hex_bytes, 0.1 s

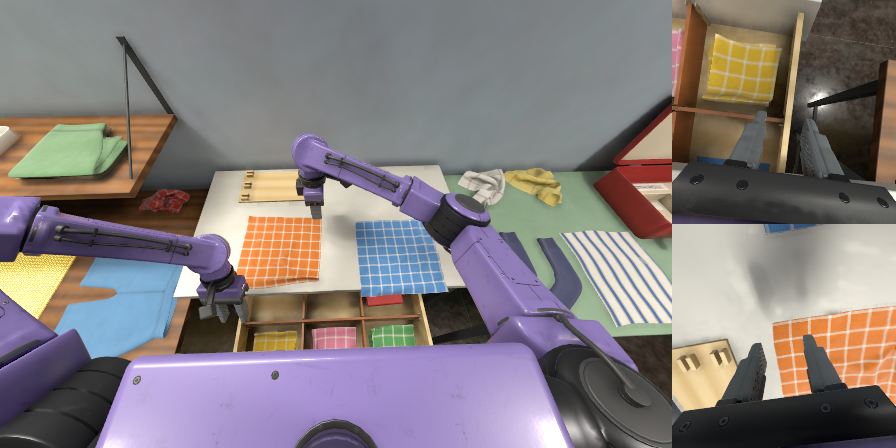R -57 549 396, 0 100 -1, 4 -1 -100, 44. L -263 617 105, 2 90 -44, -100 2 0, 41. Base. Camera 749, 0 85 53, 100 0 0

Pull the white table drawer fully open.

80080080080080080088C8158008777F47AD7ED91A800800800
